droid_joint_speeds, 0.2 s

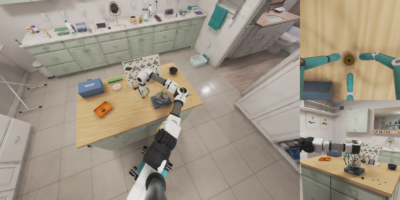R joints 26 85 -18 87 -96 94 -115, 440 -562 912, 0 0 -100, 41 -91 0, 47, tips 0 -30 200, 26 15 200, -25 15 199. Torso joints 327. Base. Head -59 58. Camera 58 -71 1837, 27 -45 -85, -85 -52 0

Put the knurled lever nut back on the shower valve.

[-0.10, 0.04, -0.03, 0.03, 0.05, -0.13, 0.02, 0.75, 0.000, 0.015, 0.000, -0.010, -0.006, 0.000, 0.009, -0.007, 0.005, 0.000, 0.000, 0.000, 0.00, 0.00, 0.00]
